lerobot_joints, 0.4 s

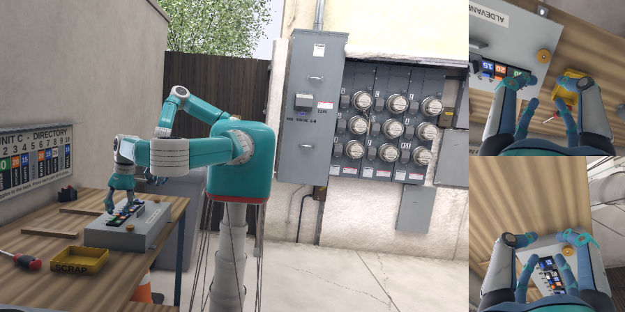R joints 116 30 -109 112 -78 54 163, 367 -49 146, 10 -2 -100, -39 92 -5, 42, tips 0 -28 123, 28 0 123, 0 28 123, -28 0 123. L joints 58 79 -58 123 -97 84 -152, 395 331 148, 10 2 -100, -86 50 -7, 44, tips 0 29 123, 29 0 123, 0 -28 123, -28 0 123. Torso joints 501. Base. Camera 51 1288 521, -2 -99 -17, -100 0 9
{"right_j1.pos": 115.8, "right_j2.pos": 30.4, "right_j3.pos": -109.4, "right_j4.pos": 112.4, "right_j5.pos": -78.5, "right_j6.pos": 53.7, "right_j7.pos": 163.2, "right_grip.pos": 34, "right_thumb_x.pos": 0.0, "right_thumb_y.pos": -28.0, "right_thumb_z.pos": 123.1, "right_index_x.pos": 27.9, "right_index_y.pos": 0.0, "right_index_z.pos": 122.8, "right_middle_x.pos": 0.0, "right_middle_y.pos": 27.7, "right_middle_z.pos": 123.1, "right_ring_x.pos": -28.1, "right_ring_y.pos": 0.0, "right_ring_z.pos": 122.7, "left_j1.pos": 58.4, "left_j2.pos": 78.6, "left_j3.pos": -57.9, "left_j4.pos": 123.0, "left_j5.pos": -96.6, "left_j6.pos": 84.0, "left_j7.pos": -152.4, "left_grip.pos": 35, "left_thumb_x.pos": 0.0, "left_thumb_y.pos": 28.7, "left_thumb_z.pos": 123.4, "left_index_x.pos": 28.7, "left_index_y.pos": 0.0, "left_index_z.pos": 123.1, "left_middle_x.pos": 0.0, "left_middle_y.pos": -28.3, "left_middle_z.pos": 123.4, "left_ring_x.pos": -28.2, "left_ring_y.pos": 0.0, "left_ring_z.pos": 123.3, "t1.pos": 501.3, "forward.pos": 0.0, "left.pos": 0.0, "turn_left.pos": 0.0}

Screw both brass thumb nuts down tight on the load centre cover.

{"right_j1.pos": 117.9, "right_j2.pos": 46.7, "right_j3.pos": -118.5, "right_j4.pos": 121.0, "right_j5.pos": -88.4, "right_j6.pos": 51.6, "right_j7.pos": 157.1, "right_grip.pos": 34, "right_thumb_x.pos": 0.0, "right_thumb_y.pos": -28.0, "right_thumb_z.pos": 123.1, "right_index_x.pos": 27.4, "right_index_y.pos": 0.0, "right_index_z.pos": 122.9, "right_middle_x.pos": 0.0, "right_middle_y.pos": 27.8, "right_middle_z.pos": 123.1, "right_ring_x.pos": -27.9, "right_ring_y.pos": 0.0, "right_ring_z.pos": 122.7, "left_j1.pos": 58.4, "left_j2.pos": 78.7, "left_j3.pos": -55.3, "left_j4.pos": 117.1, "left_j5.pos": -105.4, "left_j6.pos": 80.6, "left_j7.pos": -125.9, "left_grip.pos": 34, "left_thumb_x.pos": 0.0, "left_thumb_y.pos": 28.5, "left_thumb_z.pos": 123.0, "left_index_x.pos": 28.5, "left_index_y.pos": 0.0, "left_index_z.pos": 123.0, "left_middle_x.pos": 0.0, "left_middle_y.pos": -29.0, "left_middle_z.pos": 123.4, "left_ring_x.pos": -28.5, "left_ring_y.pos": 0.0, "left_ring_z.pos": 123.1, "t1.pos": 500.6, "forward.pos": 0.0, "left.pos": 0.0, "turn_left.pos": 0.0}
